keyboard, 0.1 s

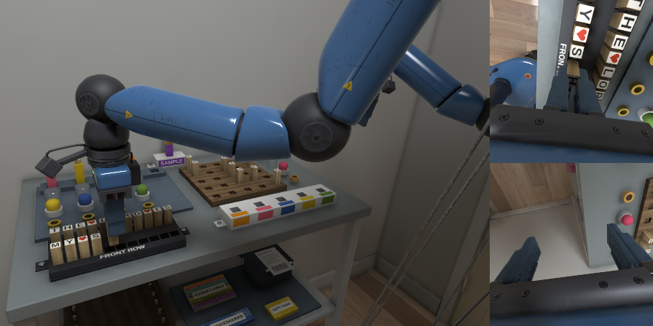R 311 227 907, -13 98 12, -87 -6 -50, 94. L -209 338 501, 0 100 0, -49 0 87, 14. Base. Camera 1255, 2 38 93, 100 -6 0

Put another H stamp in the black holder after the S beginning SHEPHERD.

L> a1 f1 x14
